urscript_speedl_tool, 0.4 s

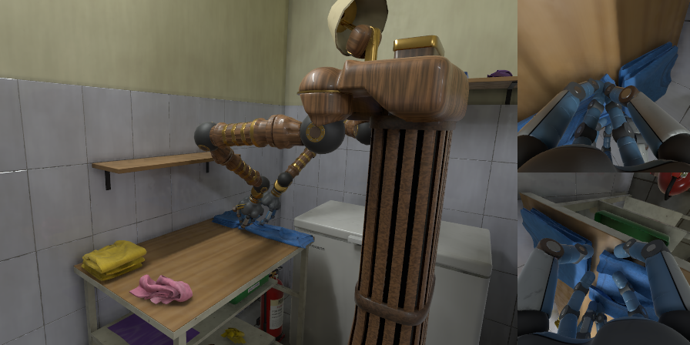R 9 559 1652, -51 85 14, 29 33 -90, 53, tips 0 -36 178, 36 0 179, 0 36 179, -36 0 179. L -63 545 1528, -30 85 43, -94 -34 1, 0, tips 0 9 181, 12 1 181, -2 -9 183, -12 1 184. Base. Camera 592, 0 17 98, 100 -3 0

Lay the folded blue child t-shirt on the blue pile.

speedl(in_tool([0.003, 0.004, 0.003, 0.00, 0.00, 0.00]), a=5) # right
rq_move(192) # right
set_thumb([0.000, 0.007, 0.000]) # right
set_index([-0.012, 0.001, 0.000]) # right
set_middle([0.000, -0.009, -0.001]) # right
set_ring([0.011, 0.001, 0.000]) # right
speedl(in_tool([0.000, 0.000, 0.000, 0.00, 0.00, 0.00]), a=5) # left
rq_move(255) # left
set_thumb([0.000, 0.000, 0.000]) # left
set_index([0.000, 0.000, 0.000]) # left
set_middle([0.000, 0.000, 0.000]) # left
set_ring([0.000, 0.000, 0.000]) # left
set_base([0.000, 0.000, 0.000])
